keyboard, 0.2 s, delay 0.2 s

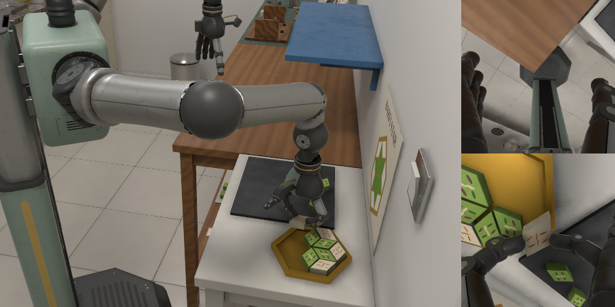R 183 686 829, 1 100 0, -69 1 72, 25, tips 0 -23 129, 23 91 139, 0 20 131, -23 91 139. L -48 468 1322, 0 100 0, 37 0 -93, 126, tips 0 76 145, 23 -74 147, 0 -74 147, -23 -74 147. Base. Camera 741, 1 52 86, 100 -2 0

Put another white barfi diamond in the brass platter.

R> x15
